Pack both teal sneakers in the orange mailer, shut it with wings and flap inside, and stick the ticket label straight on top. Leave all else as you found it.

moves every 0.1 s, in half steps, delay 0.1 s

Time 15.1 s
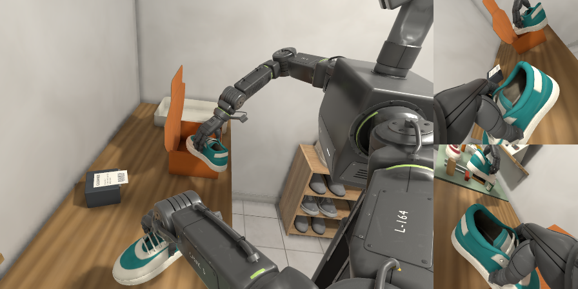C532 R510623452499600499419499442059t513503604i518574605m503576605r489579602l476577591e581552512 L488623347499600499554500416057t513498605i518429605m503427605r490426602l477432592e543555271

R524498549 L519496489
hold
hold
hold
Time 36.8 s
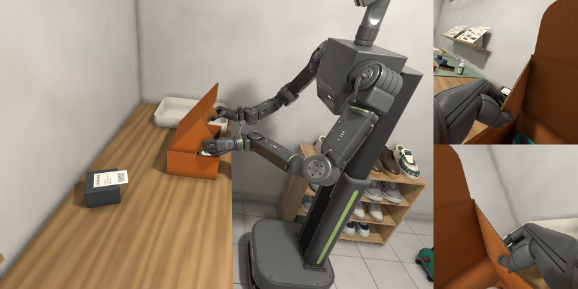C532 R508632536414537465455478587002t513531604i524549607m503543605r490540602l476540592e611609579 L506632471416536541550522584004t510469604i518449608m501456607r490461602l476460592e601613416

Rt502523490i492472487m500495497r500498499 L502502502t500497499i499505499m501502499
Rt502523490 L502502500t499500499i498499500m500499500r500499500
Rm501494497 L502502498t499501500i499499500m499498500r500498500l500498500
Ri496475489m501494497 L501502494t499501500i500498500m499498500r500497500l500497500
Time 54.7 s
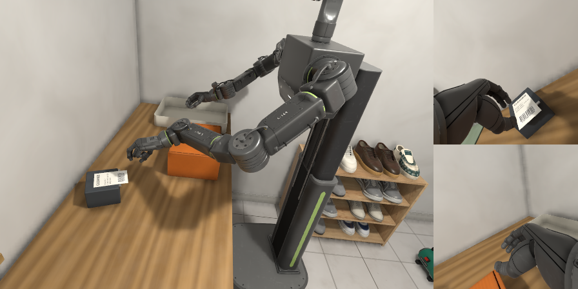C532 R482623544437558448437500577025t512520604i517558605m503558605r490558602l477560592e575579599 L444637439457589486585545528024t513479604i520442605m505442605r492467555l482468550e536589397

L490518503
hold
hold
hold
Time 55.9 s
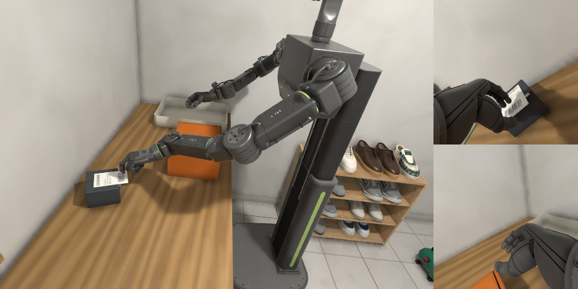C532 R482624544437558448437500577025t512520604i517558605m503558605r490558602l477560592e575579599 L437651438457589484583546532025t512480605i520442606m505441605r492467555l482468550e533593412

L470514486
L476502488
L482492491
L489484492
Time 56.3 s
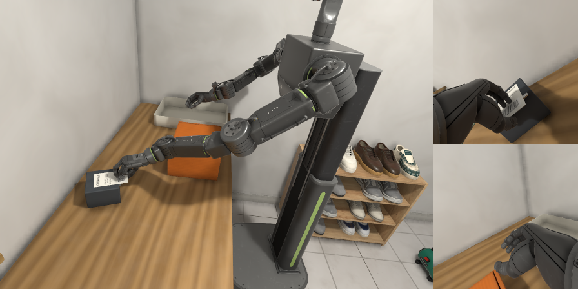C532 R482624544437558448437500577025t512520604i517558605m503558605r490558602l477560592e575579599 L432654436457589484583546532025t512480605i520442606m505441605r492467555l482468550e531592419

L495480495
L499482496500500500500
hold
hold
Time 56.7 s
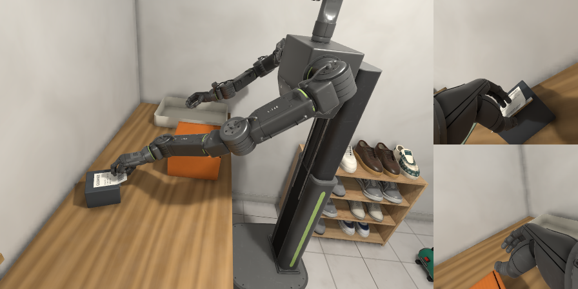C532 R482624544437558448437500577025t512520604i517558605m503558605r490558602l477560592e575579599 L431652435457589484583546532025t512480605i520442606m505441605r492467555l482468550e530591419

hold
hold
Lt500494500i500506500m500504501
hold
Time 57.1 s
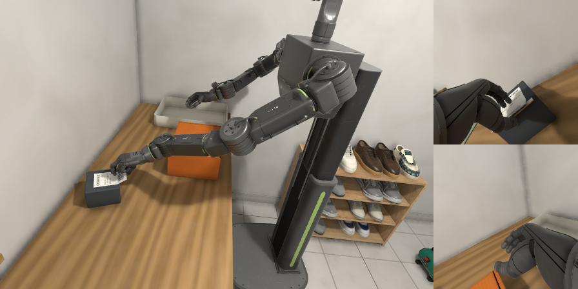C532 R482624544437558448437500577025t512520604i517558605m503558605r490558602l477560592e575579599 L431651435457589484583546532025t512479605i520442606m505441605r492467555l482468550e530591419

Lt500494500i500506500m500505500
Lt500494500i500506500m500506500
Lt500495500i500506500m500506500
Lt500494500i500507500m500506500
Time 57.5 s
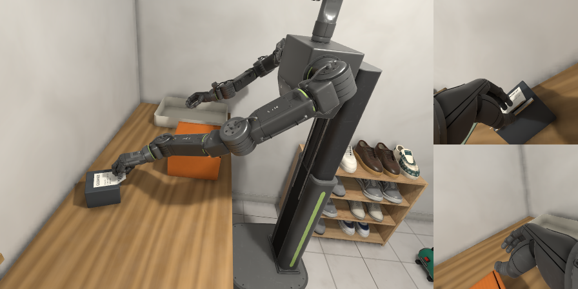C532 R482624544437558448437500577025t512520604i517558605m503558605r490558602l477560592e575579599 L431651435457589484583546532010t513472605i520450606m505448606r492467555l482468550e530591419

Lt500494499i500507499m500506499
Lt500494499i500506499m500506499
L502488498t500495500i500502500m500506500
L497472496t500496499i499503499m500501500e492486485
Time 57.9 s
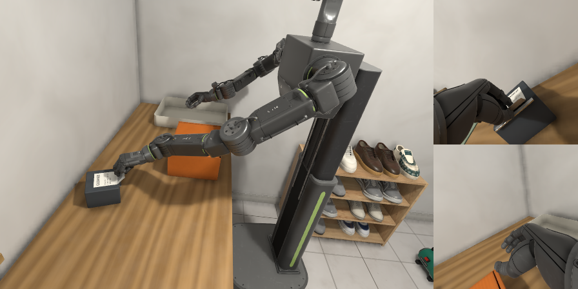C532 R482624544437558448437500577025t512520604i517558605m503558605r490558602l477560592e575579599 L431651435457589484583546532000t513467605i521455606m505455605r492467555l482468550e530591419

L493454495t501492497i498506498m500502498r500499498l500499498
L493444495t501488495i498507497m499504496r500500497l501500498
L493436495l501500498
L491430493i498508497m500506497r500500498l501500498
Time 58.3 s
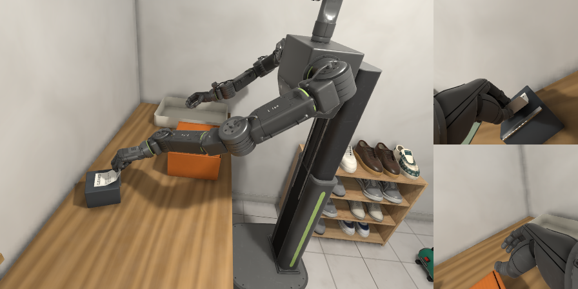C532 R482624544437558448437500577025t512520604i517558605m503558605r490558602l477560592e575579599 L429645435457589484583546532000t512465604i520457606m505455605r492466553l482467549e529589415

L489426494t502489496r500500498
L489424494r500500498l500500498
L491418493r500500498l500500498
L497410496e489466467
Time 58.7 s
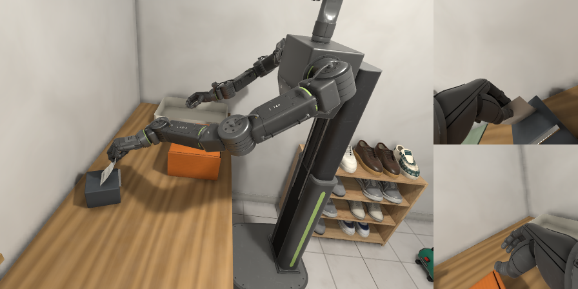C532 R482624544437558448437500577025t512520604i517558605m503558605r490558602l477560592e575579599 L427634434457589484583546532000t513465604i520457605m506455605r492467551l483467546e528585410

L510406511499502504500r500500498l500500498e493468465
L527410534498506510500
L542428564497512521500
L553456593495516531500i498506498r500499499l500499499
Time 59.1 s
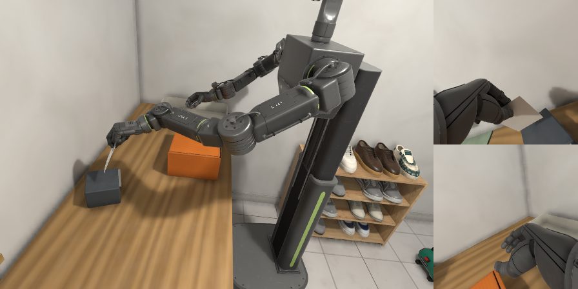C532 R482624544437558448437500577025t512520604i517558605m503558605r490558602l477560592e575579599 L429619437454587484582548530000t513465604i520457605m506455605r492467549l482467544e527581404

L558482615494520537500e511530521
L560496626494522541500e510536537
L559502633494524543500e510538549
L559504633493524546500i498507497r499499499l500499499e509538559
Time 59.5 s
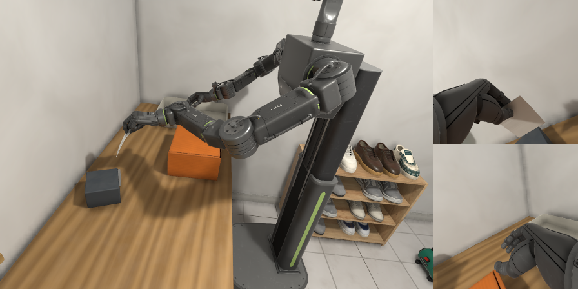C532 R482624544437558448437500577025t512520604i517558605m503558605r490558602l477560592e575579599 L436615455437576486574565520000t513465604i520457606m506456605r492466548l482466544e529584406

L559504633493526546500e510536565
L558504631493526546500e515540575
L558504631494526543500e525546581
L558504631493524544500r500499499e532550590
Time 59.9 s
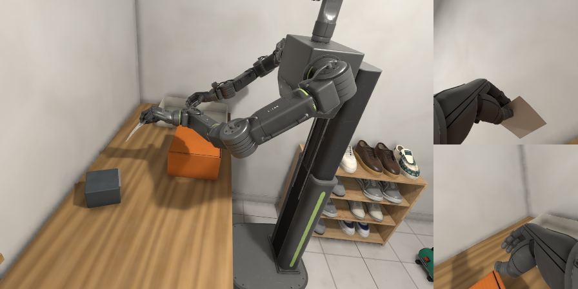C532 R482623544437558448437500577025t512520604i517558605m503558605r490558602l477560592e575579599 L444615476419558493557582507000t513465604i520457606m506456605r491465547l482465543e530590415

L549504608494520537500e529538581
L533502570496514525500
hold
hold
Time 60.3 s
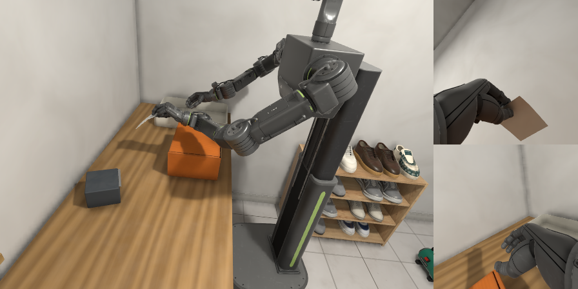C532 R482624544437558448437500577025t512520604i517558605m503558605r490558602l477560592e575580599 L451616493409542500542591500000t513465604i520457606m506456605r491464547l482465543e535597427

hold
hold
hold
B497500500
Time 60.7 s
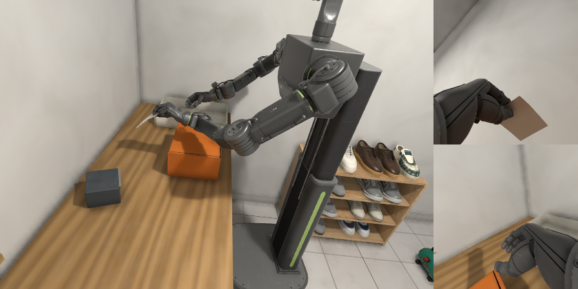C532 R482624544437558448437500577025t512520604i517558605m503558605r490558602l477560592e575580599 L451616493409541501541591499000t513465604i520457606m506456605r491464547l482465543e535597428

B486498500
B472496500
B458495500
L516490502 B448494499
